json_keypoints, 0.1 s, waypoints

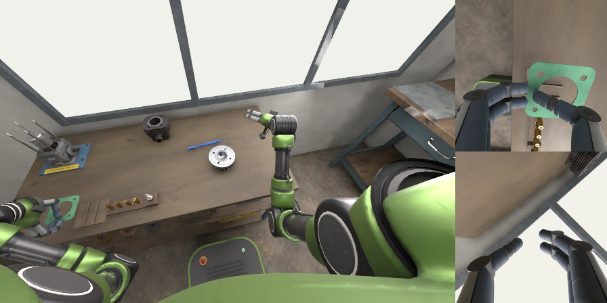R 657 -259 169, 83 45 -32, -17 77 62, 26, tips 0 -22 145, 12 21 147, -12 21 147. L 359 543 95, 0 0 -100, 100 1 0, 6, tips 0 11 130, 12 -12 131, -12 -12 131. Base. Camera 103 -22 709, 56 -12 -82, -22 -98 0
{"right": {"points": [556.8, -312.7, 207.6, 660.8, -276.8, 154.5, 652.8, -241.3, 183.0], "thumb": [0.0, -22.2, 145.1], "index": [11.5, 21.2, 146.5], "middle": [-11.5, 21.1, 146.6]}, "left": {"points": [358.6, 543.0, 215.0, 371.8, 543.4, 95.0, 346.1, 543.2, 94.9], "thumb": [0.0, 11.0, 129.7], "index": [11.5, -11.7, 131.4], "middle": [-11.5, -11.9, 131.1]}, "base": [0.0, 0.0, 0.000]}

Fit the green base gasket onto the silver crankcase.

{"right": {"points": [557.2, -309.7, 208.8, 661.2, -274.2, 154.9, 652.7, -237.4, 183.8], "thumb": [0.0, -22.1, 145.0], "index": [11.5, 20.8, 146.4], "middle": [-11.5, 20.8, 146.5]}, "left": {"points": [359.3, 545.5, 212.5, 368.9, 545.6, 92.5, 348.9, 545.6, 92.5], "thumb": [0.0, 6.3, 127.1], "index": [11.5, -6.5, 128.8], "middle": [-11.5, -7.7, 128.5]}, "base": [8.8, 76.9, 0.000]}
